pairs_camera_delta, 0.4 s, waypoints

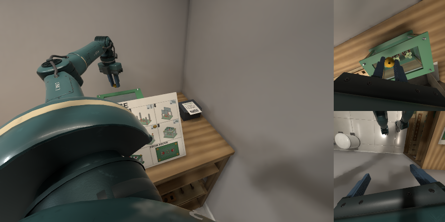R 315 126 95, 0 78 62, -61 -49 62, 110. L -292 -150 717, 0 78 62, 96 18 -23, 25. Base. Head 53 38. Camera 541, 0 -78 -62

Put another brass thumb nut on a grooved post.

R: position x=+0 y=+0 z=+0 | L: position x=-15 y=+8 z=-30 rotation rx=+0.1 ry=-20.7 rz=-16.3 grip=-25
